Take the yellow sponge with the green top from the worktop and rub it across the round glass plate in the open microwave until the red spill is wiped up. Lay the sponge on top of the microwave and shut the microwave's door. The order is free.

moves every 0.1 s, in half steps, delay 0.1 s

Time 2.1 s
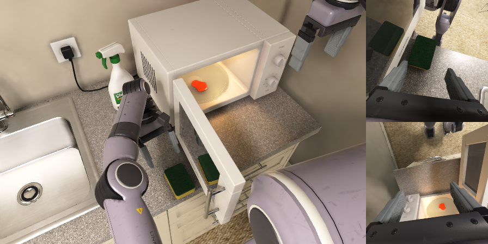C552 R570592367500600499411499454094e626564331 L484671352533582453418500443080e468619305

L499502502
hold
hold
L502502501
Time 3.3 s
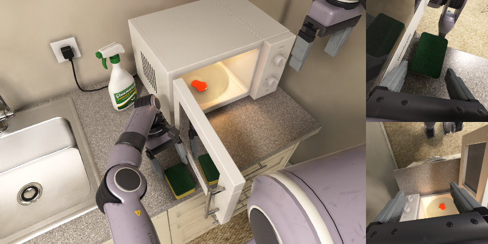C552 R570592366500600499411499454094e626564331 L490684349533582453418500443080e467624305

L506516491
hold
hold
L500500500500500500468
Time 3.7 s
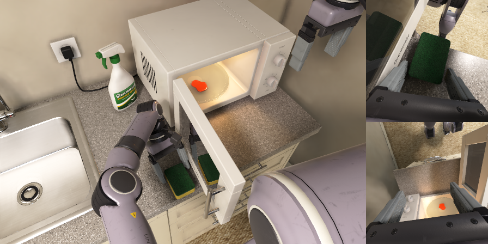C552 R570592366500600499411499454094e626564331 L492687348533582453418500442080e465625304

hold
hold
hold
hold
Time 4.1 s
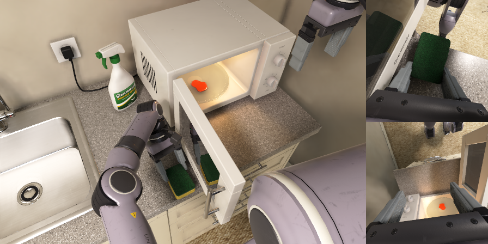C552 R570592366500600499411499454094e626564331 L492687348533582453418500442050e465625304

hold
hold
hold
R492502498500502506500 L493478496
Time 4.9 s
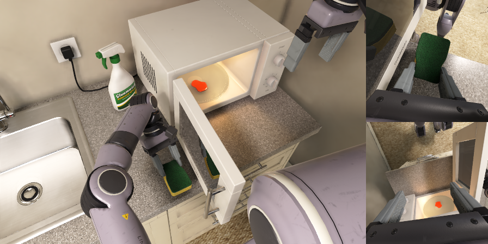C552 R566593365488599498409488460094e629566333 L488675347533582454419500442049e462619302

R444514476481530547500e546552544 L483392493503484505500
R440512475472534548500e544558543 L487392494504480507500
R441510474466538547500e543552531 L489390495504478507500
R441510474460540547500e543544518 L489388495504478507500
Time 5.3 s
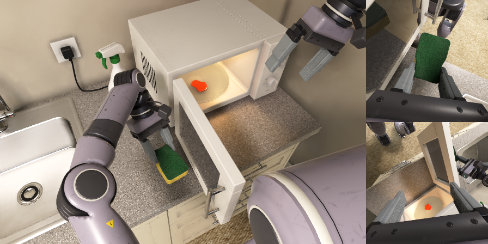C552 R554596360455588489413454486094e638576342 L484651345535585461427498431049e457606296

R443510474456540546500e541540509 L491392495504478507500
R444510476451540543500e537538508 L491390495504476509500
R444508478445540541500e531534506 L495394496504474509500
R444508478439542539500 L502398499506472510500
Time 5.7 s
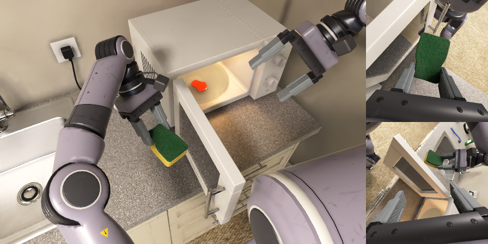C552 R542598354425564482434431530094e647585345 L482628344535588470440496420049e458594290

R448510479436542536500e521520498 L512410503507468512500
R449510482435542534500 L523430506507466512500
R448508484433542533500 L531450508507466512500
R448510484431540531500 L536468512507466512500
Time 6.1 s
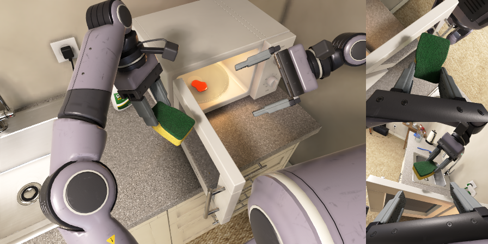C552 R530599350407533485468445577094e651590345 L486610344533593483462496408049e463584287

R450512484432540529500 L541480515509464513500
R459510489439534525500 L542486514507466512500
R467508491451528522500 L537488510506472510500
R478506496465520515500 L521492508505484505500
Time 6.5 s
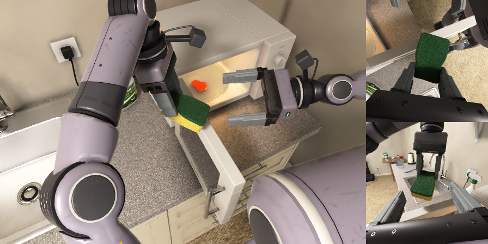C552 R520602346401510501500485599094e647586345 L494605347527596495487499401049e467578284

R486504498477514508500 L505498504
R492500500488508505500
R496500499
hold
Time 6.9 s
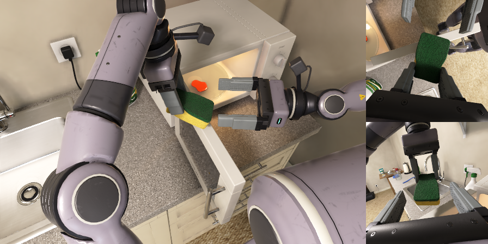C552 R517602346401505509509501600094e642584347 L496605348526597498491501400049e469576283

hold
R482506499498504499500
R460514502496508501500
R446516502494510500500
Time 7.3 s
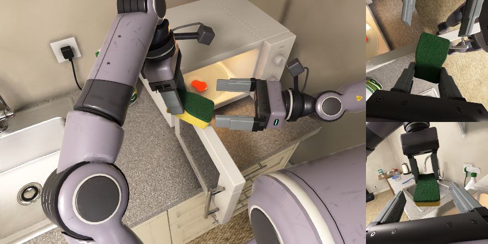C552 R515603346401505511511501599094e640583347 L496605348526597498491500400049e468576283

R443512505494508500500
R449504505
R459498505500502500500
R478496504
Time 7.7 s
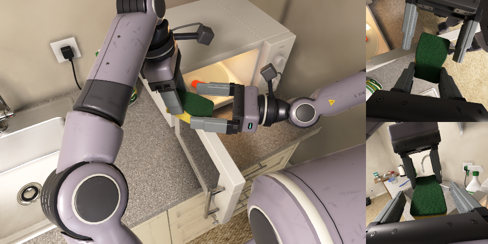C552 R503605347401506516516505599094e625578350 L496605348526597498491500400049e468576283

R494498500
hold
R500500500500500500460
R500500500500500500460
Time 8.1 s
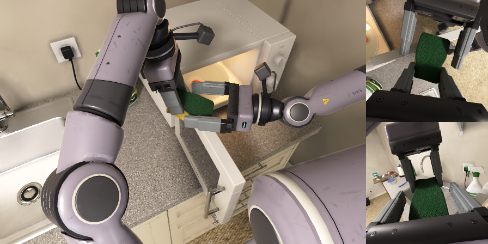C552 R502605347401506516516504599094e622577350 L496605348526597498491500400049e468576283

R500500500500500500460
hold
R500500500500500500467
hold
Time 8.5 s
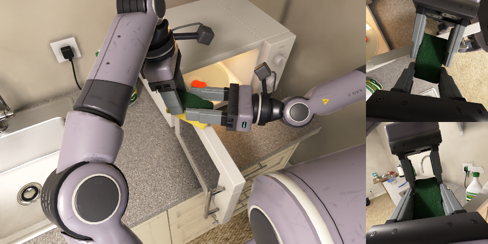C552 R502605347401506516517505599045e622577350 L496605348526597498491500400049e468576283

hold
hold
L500500500500500500536
hold
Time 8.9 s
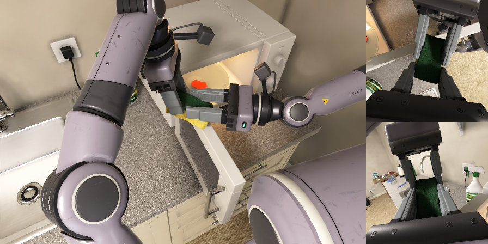C552 R502605347401506516517505599044e622577350 L496605348526597498491500400049e468576283

hold
hold
hold
hold
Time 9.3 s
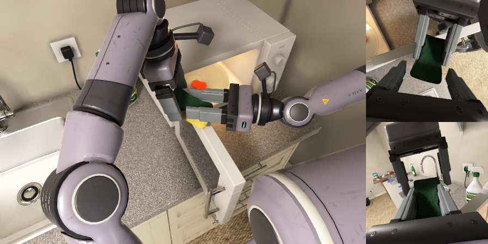C552 R502605347401506516517505599044e622577350 L496605348526597498491500400085e468576283

R511500499 L490494499
R530502498 L473486501
R553504512498506499500 L453484489499502502503
R568510539497514495500 L439490467499508504500
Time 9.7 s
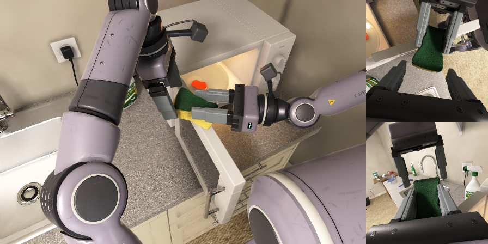C552 R504605347401506516516504599044e625578349 L493603348526597498491501400085e468577283

R570514563496522491500e569514482 L431498448501514504504
R565518582494530490500e559520487 L431502442501516504500
R558526592495532488500e543522493 L433504440501516504506
R551534593495534488500e528524504 L435504443501514504500
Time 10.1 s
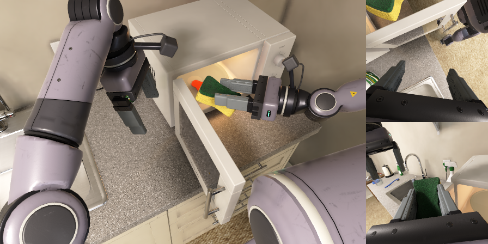C552 R520609362407512533534507594044e639581346 L478602337522597496481501402091e459576274

R545546587493534488500e516530517 L433504440501514504500
R537564578493534488500e504542532 L433504440500516506500
R529578570493532488500e490554543 L440504446500514506503
R521588560494530490500e477550546 L453504458499510504500
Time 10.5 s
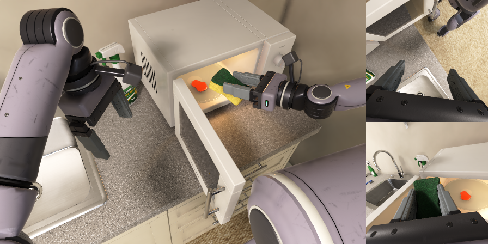C552 R529620380419522554557507582044e643588350 L464604324518598495470501405094e449578262

R514594554494528490500e465550546 L470502473499508502500
R508596548494528490500e456548546 L487502488
R505598543494526490500
R505596541496526493500
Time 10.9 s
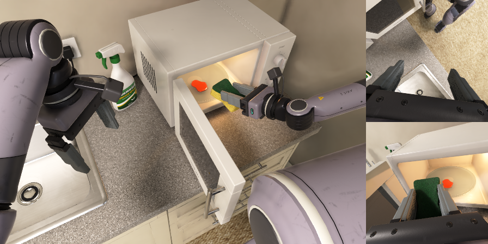C552 R532638390432530567572505570044e637599360 L458604319516598494466500406094e445579256

R505596541496526493500
R505594541496524491500e445548528
R505582535496522491500e458552524
R505564526495518495500e469540516
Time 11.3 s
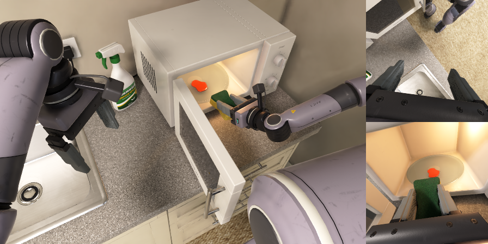C552 R533662400451537579585501553044e625608367 L458604319516598494466500406094e445579256

R504538516497510497500
hold
R500504500
hold
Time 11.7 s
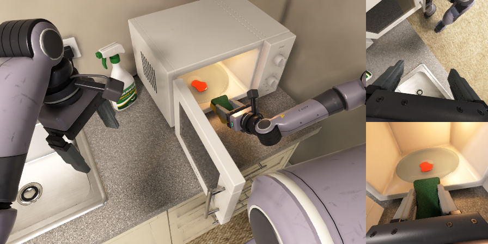C552 R534668403457539581588500547044e620614369 L458604319516598494466500406094e445579256

hold
R487500524
R474502549
R462506571
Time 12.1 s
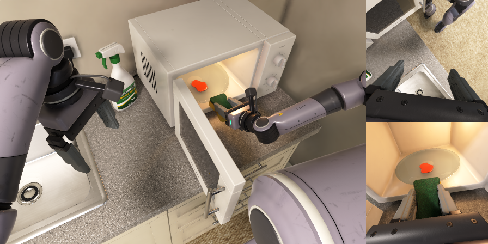C552 R532669407457539581588500547044e620614369 L458604319516598494466500406094e445579256

R455508583
R454508587500502500500
R454508585
R456510577e444516501
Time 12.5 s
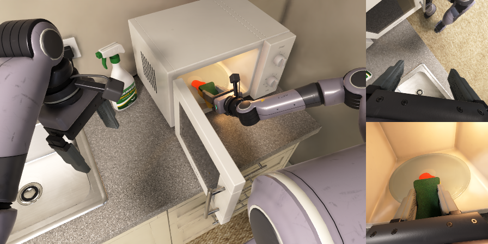C552 R524670422457539581588500547044e611617370 L458604319516598494466500406094e445579256

R460512572e442516499
R462514571
R466518572
R467516574
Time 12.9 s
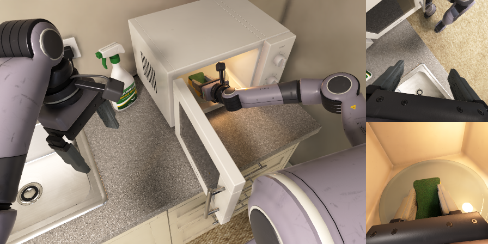C552 R514672440457539582589500546045e598621370 L458604318516599494466500406094e445579256

R477514568
R516512533
R556510501 L499500502
R573510485
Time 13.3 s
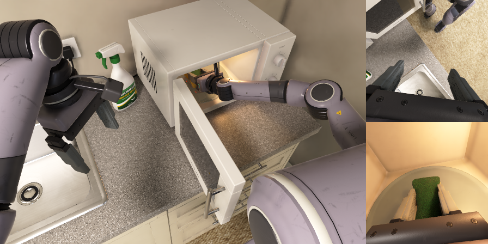C552 R511673450457539581588500547045e590625368 L458604319516598494466500406094e445579256

R557510480
R512510495
R467510514
R436510520
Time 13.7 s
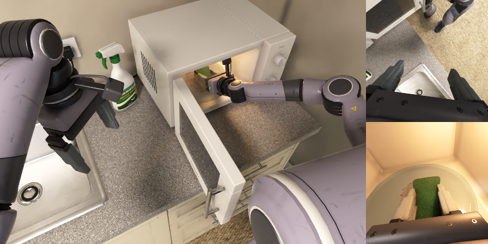C552 R520673449457538582589500546045e601623370 L458604318516598494466500406094e445579256

R423510510
R435510472
R457510436e485490496
R471508426e502480499
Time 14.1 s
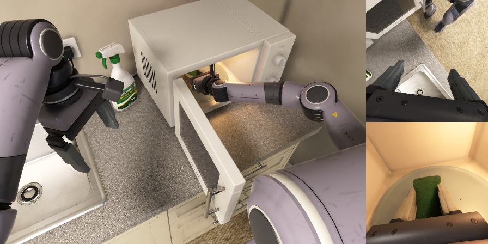C552 R508673449458539582589499546045e587626367 L458604319516598494466500406094e445579256

R479510438
R493510481
R509510527
R520510557
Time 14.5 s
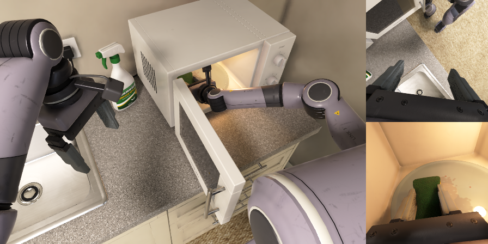C552 R504673440457538582589500546045e587623367 L458604318516598494466500406094e445579256

R531510571
R552510552498504499500
R572510524498510499500
R586508503500514500500
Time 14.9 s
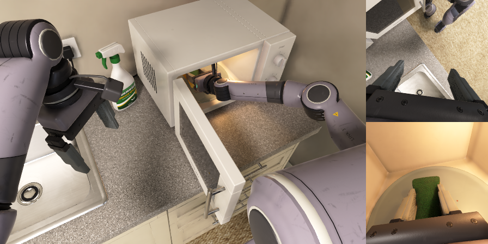C552 R511673451458539582589500545045e588626368 L458604319516598494466500406094e445579256

R588508491501514498500
R578510488499514498500
R561510490498510499500
R519508497498504499500
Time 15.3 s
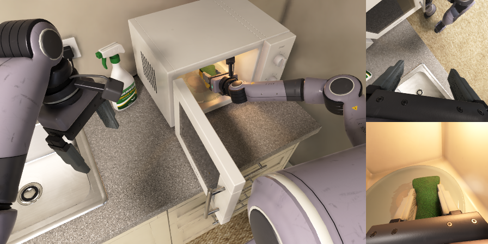C552 R527673449466538586593500536045e601623370 L458604318516598494466500406094e445579256

R474510505499496498500
R439510510499490498500e446508494
R420510511498486499500e428514491
R415510506498486499500
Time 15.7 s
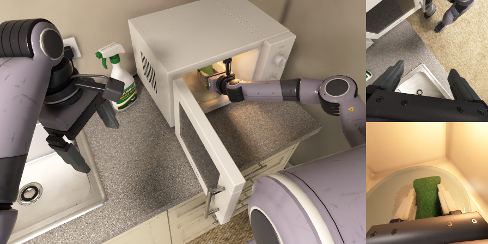C552 R523673451464539585592500539045e598623370 L458604318516598494466500406094e445579256

R420510497498484499500
R432510469500482500500
R447510442500482500500
R456510426498482499500
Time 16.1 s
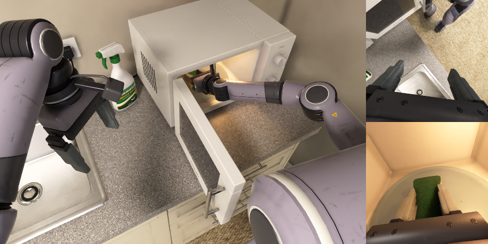C552 R506673448454538580587499550045e587626367 L458604319516598494466500406094e445579256

R461510423498482499500
R466510428498484501500
R474508445498488501500
R494508486498496499500
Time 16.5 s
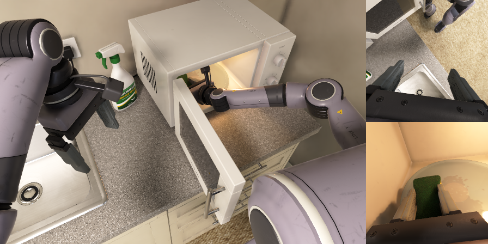C552 R500673436446538575581499558045e589624368 L458604319516598494466500406094e445579256

R516510533498506499500
R532510565498514499500
R543510576498518499500
R550510561498518499500
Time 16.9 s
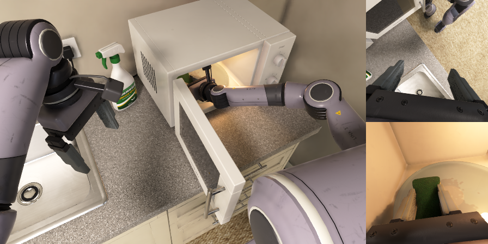C552 R502673442450538577584500555045e588625368 L458604318516598494466500406094e445579256

R553510533499516498500
R555510488e543480510
R553508444501504498500
R549502420
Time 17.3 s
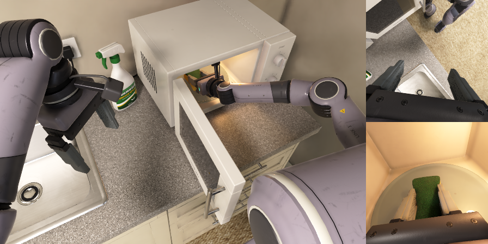C552 R512673445457539581588500547045e592624369 L458604319516598494466500406094e445579256

R545496411
R548488409
R551482406
R552482402
